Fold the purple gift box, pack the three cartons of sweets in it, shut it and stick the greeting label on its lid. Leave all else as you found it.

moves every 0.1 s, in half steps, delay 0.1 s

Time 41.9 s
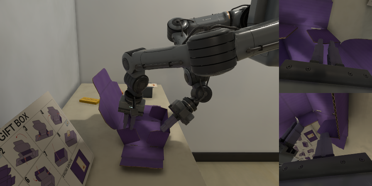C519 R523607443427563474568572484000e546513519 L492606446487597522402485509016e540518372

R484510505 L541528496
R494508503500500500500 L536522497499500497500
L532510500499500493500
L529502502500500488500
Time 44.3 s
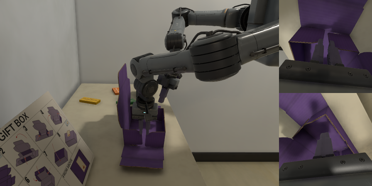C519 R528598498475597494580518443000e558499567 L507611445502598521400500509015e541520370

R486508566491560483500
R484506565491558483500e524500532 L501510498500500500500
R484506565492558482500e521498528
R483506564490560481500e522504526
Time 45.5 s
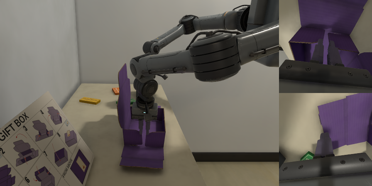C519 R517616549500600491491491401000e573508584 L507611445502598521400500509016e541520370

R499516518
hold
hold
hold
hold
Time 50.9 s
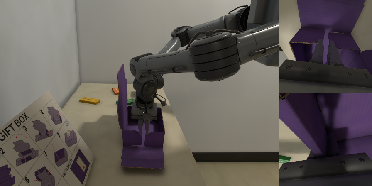C519 R500625506461592502492499400015e560524562 L507611445502598521400500509015e541520370

R503534511
R503532511502504501500
hold
hold
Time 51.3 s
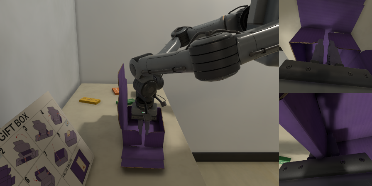C519 R500626506462592502492499400015e560524562 L507611445502598521400500509015e541520370

R501518510
R501506510
R501504510
hold
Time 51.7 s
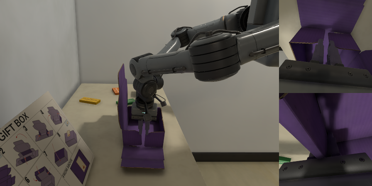C519 R500626506463593502492499400015e560524562 L507611445502598521400500509015e541520370

hold
L504476497499492497500
L503446490497480496497
L499456481497462496500
L498482471497446494494
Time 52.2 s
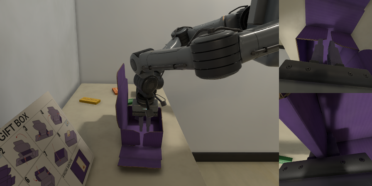C519 R500626507462593503490500400014e560524562 L507605444502598520400501502016e541518369

L501498466496440491500
L500500468496440491500
L498500467494440490500e506496485
L498500467494440490500e500480488
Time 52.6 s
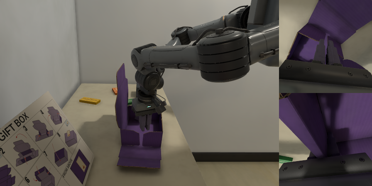C519 R500626507462593504490500400014e560524562 L507603437499598517409506460010e544519364

L498498467496438491500e503486486
L501500466496438491497e507492483
L501500469496440491500e502482488
L500500468495440493495e502480488
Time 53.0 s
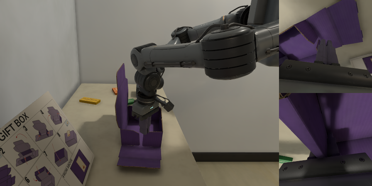C519 R500626507462593504490500400014e560524562 L507603430499599513437510423004e545516360

L498502462495440493500e506492485
L498510455496442491500e510502483
L491536433497456494500
L486562410497474496500
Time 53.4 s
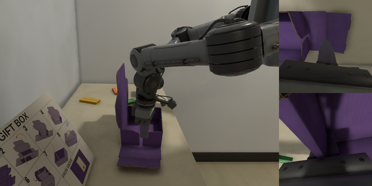C519 R500626507462593504490500400014e560524562 L506603422500600510478510403000e546514357

L483576399
L482572405500498500500
L489546441
hold
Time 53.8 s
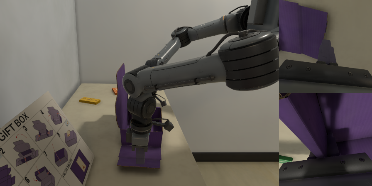C519 R500626507462593504490500400014e560524562 L502618401501600509490509401000e552519350

hold
hold
L494512499507498499500
L488524500517496498500
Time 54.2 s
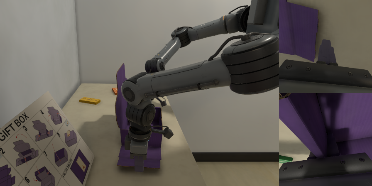C519 R500626507462593504490500400014e560524562 L502620399501600509490509401000e552520350

R500506500501500503507 L495534502523496497500
L501532507524498498500
L503516515521500500500e509508491
L502494524519500499500
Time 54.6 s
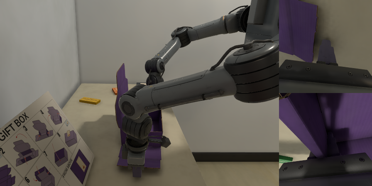C519 R500626507462593504490500400014e560524562 L500626399502597524493524403000e555524349

L502470529524500498500
L503454531533500498516
L505446537538500498500
L502444545537500500538
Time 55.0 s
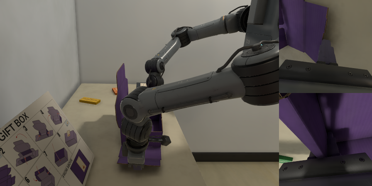C519 R500626508462592504490500400014e560524562 L501621405503591542493542409000e557523345

L496448544533502507500
L486454541529502514540
L484460549522502517530
L485462560516502516530
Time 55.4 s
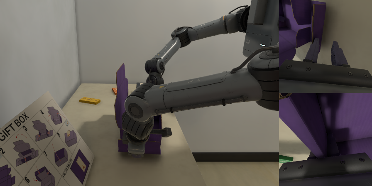C519 R500626508462592504490500401014e560524562 L500609414500578563490563423040e562524340

L484468574511500518500
L486474582506500517500e488506514
L487490584497498517500
L485502583490496517496
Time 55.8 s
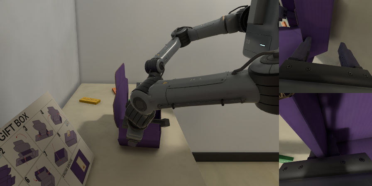C519 R500626508462593505490501401014e560524562 L497602430491571570480567429070e561525341

L488516576482494515500
L488526562475492516493
L490532547471488516500
L492534535467486514500
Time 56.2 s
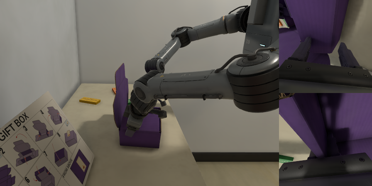C519 R500626508462593505490501401014e560525562 L494604446480577560475556421070e555529350

L493534521466486511500e467502555
L493532512466488511492e467496555
L496534500466486508500e472504558
L498538492465486506493e474508563
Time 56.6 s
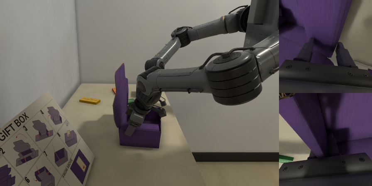C519 R500626508462593505490501401014e560524562 L492611452467587538479532408056e548529362

L503542490464486503500
L503542490467486502497
L503538490474490501500
L503532490484494500485
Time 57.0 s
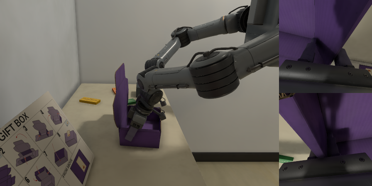C519 R500626508462593505490501401014e560525562 L492619451462592511489507401046e543532376

L502518488493496501500
L501506489497498501490
L501502487500500500490
L499500490500500500490
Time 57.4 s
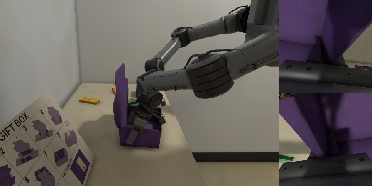C519 R500626508462592504490501401014e560525562 L492624448461592503492500400024e543533380

L499498486500500500490
L498496487500500500492
L498498487497500501492
L498498492497498501493
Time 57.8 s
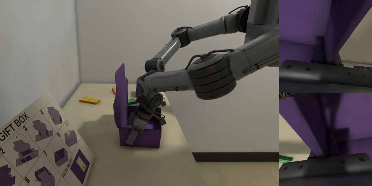C519 R500626507462593504490500400014e560525562 L492624447461592504492501400014e544533377

L498498495500498500493
L498498495500498500494
hold
hold
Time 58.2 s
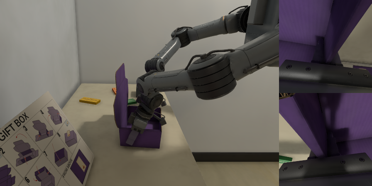C519 R500626507462593503491500400014e560525562 L492624446461592503492500400013e544533378

hold
hold
hold
hold
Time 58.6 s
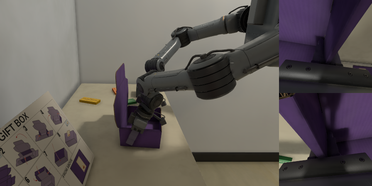C519 R500626507462593503491500400014e560525562 L492624446461592503492500400013e544533378

L497506496502498501507
L497514496
L498520495
L498528495
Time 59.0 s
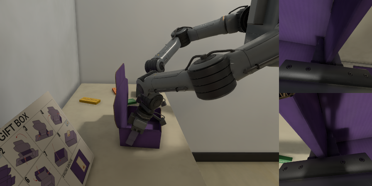C519 R500626507462593504490500400014e560525562 L492624446461592504492500400013e544533378

L500534496498498499507
L500538496e501508510
L500536496
hold
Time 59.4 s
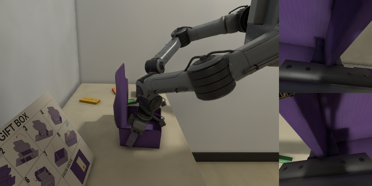C519 R500626507462593504490500400014e560524562 L492626446462593503492500400014e544534379

hold
R503506504501500503510 L498530495501500503510
hold
L498530495500498504500
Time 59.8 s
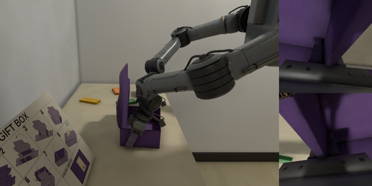C519 R500626507462592504490500400014e560524562 L492626446463593503492500400024e544534379

hold
hold
hold
R501506503
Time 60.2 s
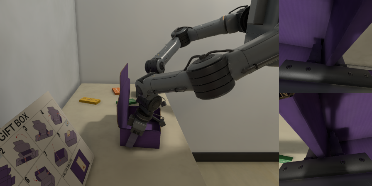C519 R500626507462592504490500400024e560524562 L492626446464593503492500400024e544534379

R491500500499498502500 L497514496
R477488496499496502503 L497496496499500506503
R475454495499496502500e492472502 L497462496
R489416496499498502506e494452515 L497424498502500505506
R499398502500496500500e499446522 L497400501501500503500
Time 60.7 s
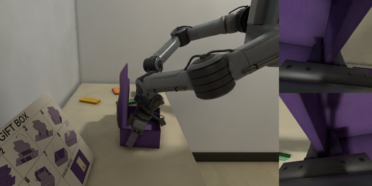C519 R497621507462592503492500400024e559522561 L492623446463593503492500400024e543533378

R506400506501492498500e502446524 L503398499499504502500
R526428519506476494500e513452537 L520422484495520497500
R549464532509456489500e527462550 L539454462491542492500
R562488537510446487500 L552478451488554489500
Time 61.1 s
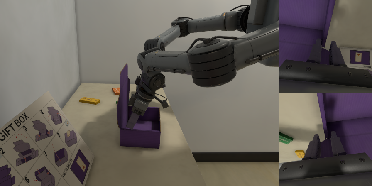C519 R499601509462593501501502400030e560510568 L493602444462592504485499401024e541523372

R563494540510444487500 L555488451486556488500
R560492540510444487500 L555492451486558488500
R559492542511444488500 L553492450488558489500
R560492540511444488500 L554492448488558489500e522466448
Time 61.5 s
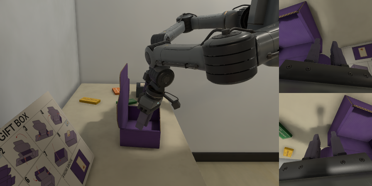C519 R512598517472596495543507410030e568505579 L505598434473596509446492416030e546518359

R562492541511444485500 L554492448488558489500e516452459
R561492543511442485500 L554492448486556488500e517464466
R558492544511442488500 L554492448486556488500e517464470
R560492545511444488500 L555492446488558489500e518462471
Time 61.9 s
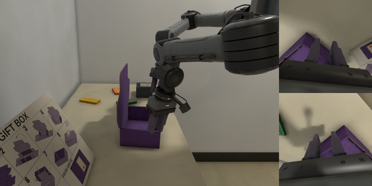C519 R526596526485599493577508437030e576501587 L517596422485598509415492449030e551511349

R561492543510444487500 L554490445488558489500e516458475
R561490543511444488500 L554490445486558488500e514462478
R558490544511446488500 L552490449488556489500e512458482
R538494530508464491500 L536494465491538492500e507466492
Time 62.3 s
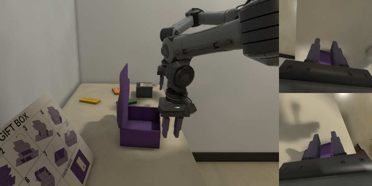C519 R539594536496600497597504476030e583498592 L529594410496600503400497491030e554502343

R515498511503486495500 L512498486
hold
hold
R477504512502474501506
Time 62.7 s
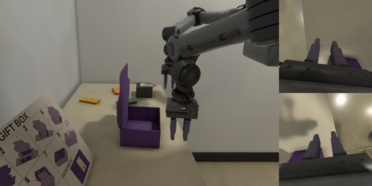C519 R544593540500600500600500492030e585497593 L534593405500600500400500508030e555497341

R454508525501448503511
R443506528501440503500e484488488
R446506527503440504517e484490488
R444506526503440504500e482492488
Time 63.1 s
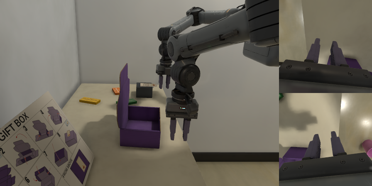C519 R536594544499600500597501523030e583496592 L534593405500600500400500508030e555497341

R446506527501440503514
R443504528501440503500
R448508528503440504506
R447506525503440504500
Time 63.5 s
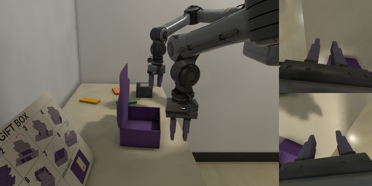C519 R524596550497600500577502563052e579494589 L533593406500600500400500508030e555497342

R446506527503440504505
R444506526501440503500
R446506527501440503506
R446506527503440504500e474490476
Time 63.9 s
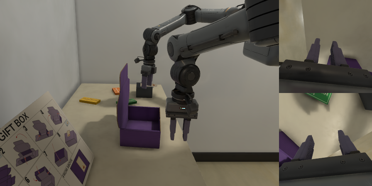C519 R512597556495600500541502591063e574494585 L534593405500600500400500508030e555497342

R448506528503440504505
R446504527503438504500
R446506527503440504506e473512474
R444506526501440503500e471524470
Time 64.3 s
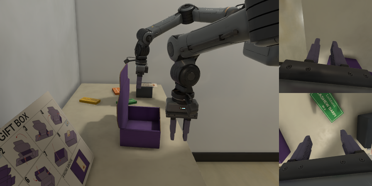C519 R500598562493600498496502600074e568493579 L534593405500600500400500508030e555497342

R450516524501442503500e470530467
R462552518501456503500
R478586511502474501500
R492566502502488501500
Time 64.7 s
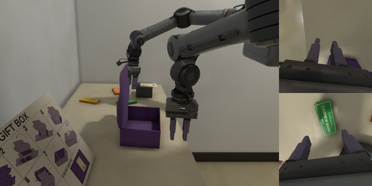C519 R489604568493600495457501590080e561500572 L533593406500600500400500508030e555498341

R497524501502496501503
hold
hold
hold
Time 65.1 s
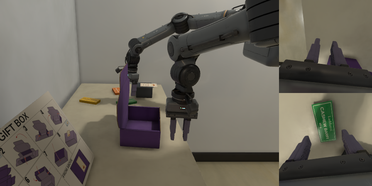C519 R488612568493600496452500588080e559506568 L534593406500600500400500508030e555498341

hold
hold
hold
R497526501e499528490
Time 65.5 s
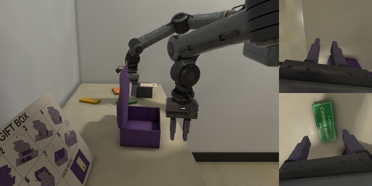C519 R488612568493600496452500588083e559506568 L534593405500600500400500508030e555498341

R496552503500502500500e494550478
R499556502
R497544501
R498536503
